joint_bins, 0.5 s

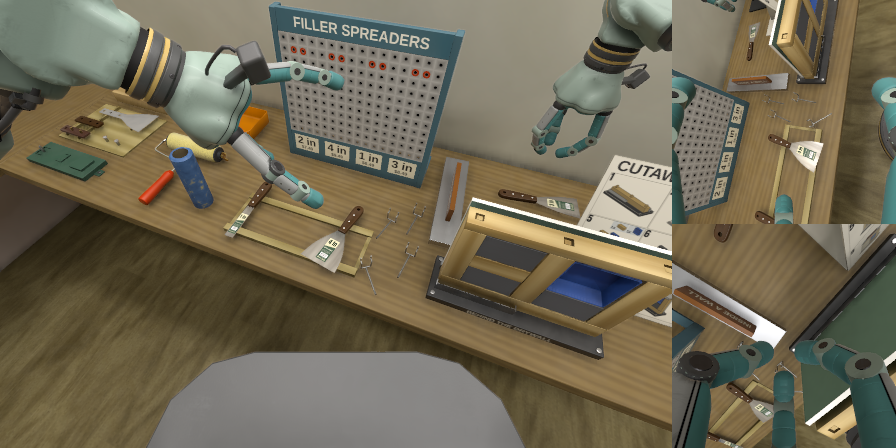R joints 90 46 -78 67 130 -127 -100, 590 -406 306, 0 0 -100, -96 27 0, 21, tips 0 -18 146, 16 9 147, -16 9 147. L joints 78 41 -48 128 -113 89 -111, 425 34 440, 22 -71 -67, -97 -20 -10, 142, tips 0 82 147, 71 -41 147, -71 -41 147. Torso joints 462. Base. Head 0 51. Camera 107 -10 690, 62 0 -79, 0 -100 -1

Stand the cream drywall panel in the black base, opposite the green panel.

125 127 132 117 124 130 117 37 128 128 128 128 128 128 128 128 128 131 120 123 123 123 130 130 255 128 128 128 128 128 128 128 128 128 128 138 79 136 128 128
